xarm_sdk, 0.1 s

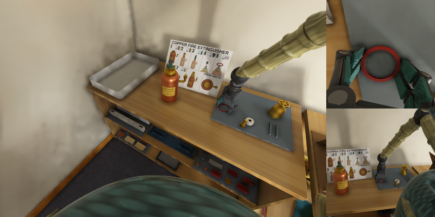R 783 -251 22, 0 0 -100, -64 -77 0, 72. Camera 127 15 656, 66 13 -74, 20 -98 0
arm.set_servo_cartesian([782.6, -251.3, 22.1, 179.9, 0.0, -39.9])
arm.set_gripper_position(547)

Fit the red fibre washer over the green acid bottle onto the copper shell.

arm.set_servo_cartesian([782.7, -250.6, 45.7, 179.9, 0.1, -39.8])
arm.set_gripper_position(471)
